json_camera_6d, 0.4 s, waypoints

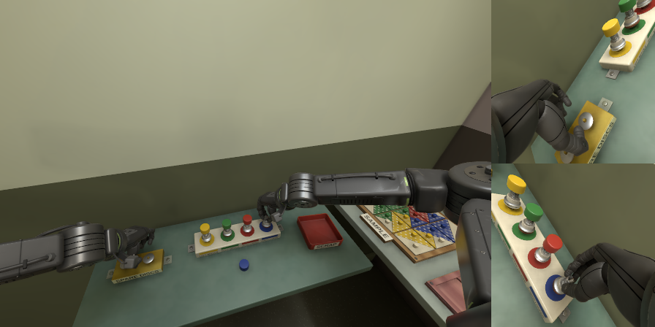R 67 172 617, 0 83 56, -62 -44 65, 8, tips 13 28 104, 20 49 105, 6 48 105, -8 34 54, -18 33 48. L -274 245 532, 0 83 56, -14 56 -82, 24, tips 13 -14 91, 13 -65 92, 5 -37 63, -8 -34 56, -18 -32 50. Base. Camera 1320, 0 -83 -56
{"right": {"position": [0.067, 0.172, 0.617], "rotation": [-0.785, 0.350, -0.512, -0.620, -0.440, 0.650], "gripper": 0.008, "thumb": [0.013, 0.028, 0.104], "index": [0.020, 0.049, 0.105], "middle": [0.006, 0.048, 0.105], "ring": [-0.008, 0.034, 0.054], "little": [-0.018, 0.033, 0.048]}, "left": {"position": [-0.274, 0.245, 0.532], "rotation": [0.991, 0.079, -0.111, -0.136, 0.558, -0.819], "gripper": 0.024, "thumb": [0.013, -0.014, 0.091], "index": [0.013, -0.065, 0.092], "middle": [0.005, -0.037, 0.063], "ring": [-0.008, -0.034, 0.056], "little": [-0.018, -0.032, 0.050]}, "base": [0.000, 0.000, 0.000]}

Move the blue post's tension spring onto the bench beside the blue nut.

{"right": {"position": [0.067, 0.151, 0.603], "rotation": [-0.779, 0.351, -0.520, -0.627, -0.443, 0.641], "gripper": 0.000, "thumb": [0.013, 0.033, 0.103], "index": [0.020, 0.048, 0.105], "middle": [0.005, 0.045, 0.104], "ring": [-0.008, 0.034, 0.052], "little": [-0.017, 0.033, 0.047]}, "left": {"position": [-0.275, 0.245, 0.532], "rotation": [0.991, 0.076, -0.108, -0.132, 0.556, -0.820], "gripper": 0.024, "thumb": [0.013, -0.015, 0.090], "index": [0.013, -0.064, 0.092], "middle": [0.005, -0.037, 0.062], "ring": [-0.008, -0.034, 0.056], "little": [-0.018, -0.032, 0.050]}, "base": [0.000, 0.000, 0.000]}
